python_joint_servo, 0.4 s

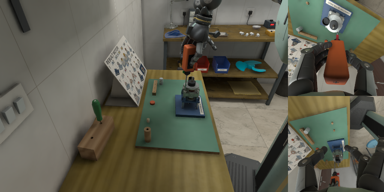R joints 111 47 -110 118 -63 19 -26, 463 -137 1079, -5 30 -95, -99 -17 0, 45, tips 0 -33 145, 23 102 129, 0 30 147, -23 102 129. L joints 131 24 -116 129 -70 14 135, 440 128 1135, 19 12 -97, -58 82 -2, 36, tips 0 29 144, 23 -19 146, 0 -24 146, -23 -23 146. Torso joints 823. Base. Camera 310 859 1459, 36 -73 -58, -91 -41 -4
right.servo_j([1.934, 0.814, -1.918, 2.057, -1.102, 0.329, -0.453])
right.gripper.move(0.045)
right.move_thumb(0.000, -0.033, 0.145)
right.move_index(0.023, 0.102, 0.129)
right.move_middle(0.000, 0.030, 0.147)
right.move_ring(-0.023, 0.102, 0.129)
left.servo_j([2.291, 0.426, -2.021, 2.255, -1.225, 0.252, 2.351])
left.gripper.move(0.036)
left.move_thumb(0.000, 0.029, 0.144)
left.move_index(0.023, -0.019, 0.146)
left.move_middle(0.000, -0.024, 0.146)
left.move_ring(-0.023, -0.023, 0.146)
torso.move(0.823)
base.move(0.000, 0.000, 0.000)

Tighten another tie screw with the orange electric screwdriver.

right.servo_j([1.933, 0.815, -1.918, 2.058, -1.101, 0.327, -0.452])
right.move_thumb(0.000, -0.032, 0.145)
right.move_index(0.023, 0.101, 0.130)
right.move_ring(-0.023, 0.101, 0.130)
left.servo_j([2.344, 0.434, -2.000, 2.260, -1.233, 0.312, 2.344])
left.gripper.move(0.021)
left.move_thumb(0.000, 0.001, 0.134)
left.move_index(0.023, -0.002, 0.139)
left.move_middle(0.000, -0.006, 0.140)
left.move_ring(-0.023, -0.007, 0.140)
